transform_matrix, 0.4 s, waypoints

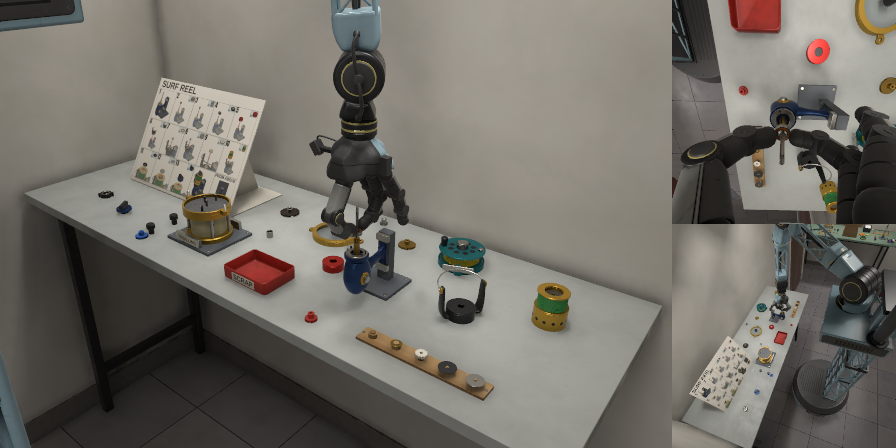R 532 -272 150, 0 0 -100, 100 -4 0, 14, tips 0 -21 158, 30 100 174, 0 16 160, -30 100 174. Base. Camera -221 -830 619, 70 56 -44, 63 -78 0
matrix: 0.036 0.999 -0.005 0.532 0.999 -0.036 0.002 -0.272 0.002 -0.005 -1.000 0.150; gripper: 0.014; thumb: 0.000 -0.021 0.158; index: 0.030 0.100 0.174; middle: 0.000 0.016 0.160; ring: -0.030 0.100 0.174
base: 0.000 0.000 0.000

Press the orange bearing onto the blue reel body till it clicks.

matrix: 0.036 0.999 -0.006 0.533 0.999 -0.036 0.003 -0.272 0.003 -0.006 -1.000 0.117; gripper: 0.000; thumb: 0.000 -0.019 0.157; index: 0.030 0.101 0.173; middle: 0.000 0.011 0.158; ring: -0.030 0.101 0.173
